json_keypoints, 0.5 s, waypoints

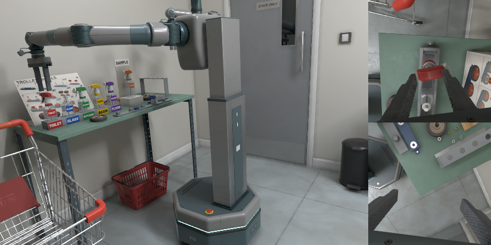R 512 -327 1217, 0 0 -100, 79 -61 0, 125. L 617 674 1061, 0 0 -100, 98 20 0, 52. Base. Camera -887 1410 1222, 59 -76 -26, -80 -60 -8
{"right": {"points": [511.6, -327.6, 1337.2, 454.1, -283.2, 1217.1, 569.5, -371.7, 1217.2]}, "left": {"points": [617.0, 674.5, 1181.0, 652.0, 681.4, 1060.9, 581.6, 667.3, 1061.1]}, "base": [0.0, 0.0, 0.000]}

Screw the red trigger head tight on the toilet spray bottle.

{"right": {"points": [511.6, -327.4, 1337.2, 454.2, -283.0, 1217.1, 569.5, -371.6, 1217.2]}, "left": {"points": [617.2, 674.7, 1181.4, 618.7, 710.2, 1061.3, 615.5, 638.5, 1061.5]}}
